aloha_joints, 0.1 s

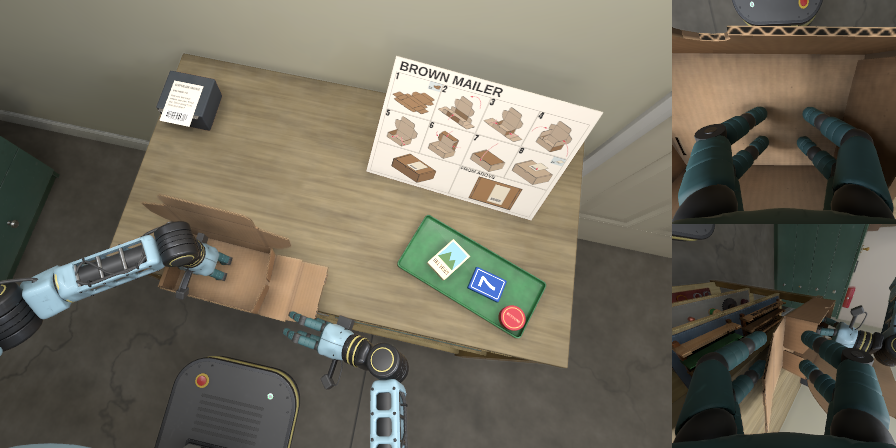R joints -15 47 -6 96 110 -65 -103, 370 -219 878, 16 87 -47, -4 49 87, 35, tips 19 -25 131, 19 26 131, -19 25 131, -19 -27 131. L joints 45 10 -67 74 45 -88 -37, 459 19 838, 0 0 -100, 4 100 0, 36, tips 19 27 131, 19 -25 131, -19 -25 131, -19 23 131. Torso joints 784. Base. Camera 342 -308 1840, 27 6 -96, 21 -98 0
[0.791, 0.178, -1.171, 1.297, 0.786, -1.541, -0.643, 0.32, 0.019, 0.027, 0.131, 0.019, -0.025, 0.131, -0.019, -0.025, 0.131, -0.019, 0.023, 0.131, -0.267, 0.826, -0.112, 1.679, 1.920, -1.140, -1.793, 0.31, 0.019, -0.025, 0.131, 0.019, 0.026, 0.131, -0.019, 0.025, 0.131, -0.019, -0.027, 0.131, 0.784, 0.000, 0.000, 0.000]

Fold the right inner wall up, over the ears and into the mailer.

[0.781, 0.180, -1.177, 1.286, 0.777, -1.520, -0.646, 0.30, 0.019, 0.025, 0.131, 0.019, -0.025, 0.132, -0.019, -0.025, 0.131, -0.019, 0.025, 0.130, -0.292, 0.893, -0.092, 1.883, 1.908, -1.070, -1.611, 0.31, 0.019, -0.025, 0.131, 0.019, 0.026, 0.131, -0.019, 0.025, 0.131, -0.019, -0.025, 0.131, 0.783, 0.000, 0.000, 0.000]
